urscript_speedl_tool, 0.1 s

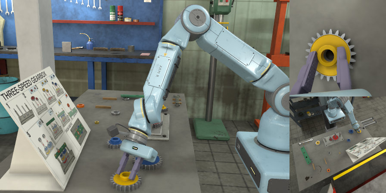R -55 417 721, -36 77 -53, -82 1 58, 33. Base. Camera 448, 1 26 96, 100 -2 0

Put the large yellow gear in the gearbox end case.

speedl(in_tool([-0.007, 0.040, -0.163, -0.13, 0.02, 0.17]), a=5)
rq_move(173)
set_base([0.000, 0.000, 0.00])
